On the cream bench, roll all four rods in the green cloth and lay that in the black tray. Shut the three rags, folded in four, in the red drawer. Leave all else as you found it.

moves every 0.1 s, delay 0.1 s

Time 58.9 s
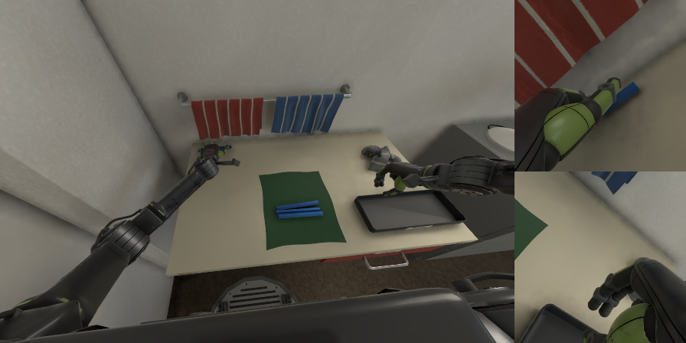C551 R606616329500600500490500600021t515529624i524565626m506565626r490540566l479539560e626515253 L456643388493591540514541410019t569412587i522389622m504369622r487386619l464386595e421604281 E494550

L498499509
L499499506
L499499503i500499500
L499498501
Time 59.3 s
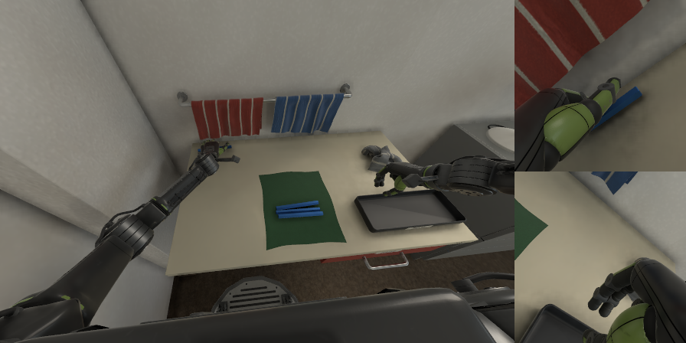C551 R606616329500600500490500600021t515529624i524565626m506565626r490540566l479539560e626515253 L456643392493591540514541410018t569412587i522390622m504369622r487386619l464386595e423602284 E494550

Li500498499
Li500498499
hold
L499500499i500498499
L499502499i500498499
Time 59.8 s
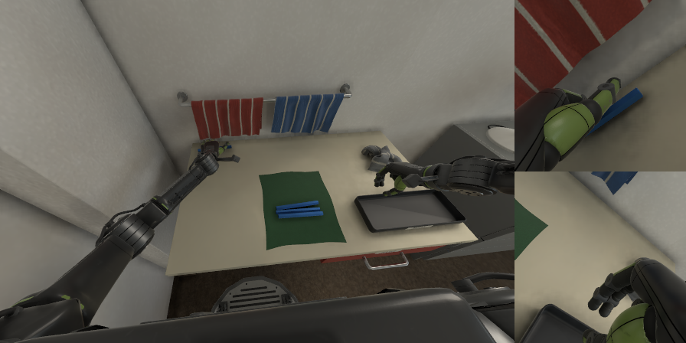C551 R606616329500600500490500600021t515529624i524565626m506565626r490540566l479539560e626515253 L456643392493591541514541410018t569412587i522390622m504369622r487386619l464386595e423602284 E494550

L499504498
L500504496500501499500
L500503493
L500501489500500500500
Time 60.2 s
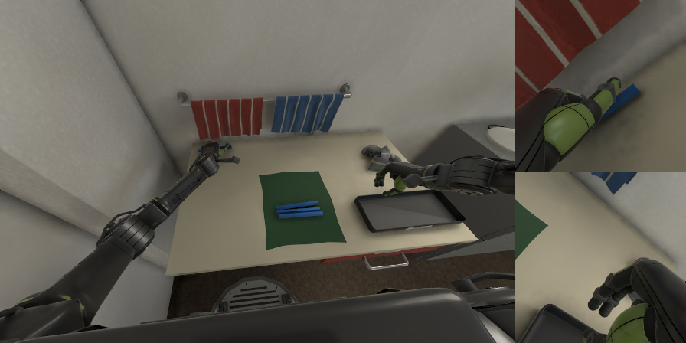C551 R606616329500600500490500600021t515529624i524565626m506565626r490540566l479539560e626515253 L456645392494591540514541410018t569412587i522390623m504369622r487386619l464386595e423602284 E494550

L500500486
L500500485i500498499
L500500486i500498499
L501501486i500498499
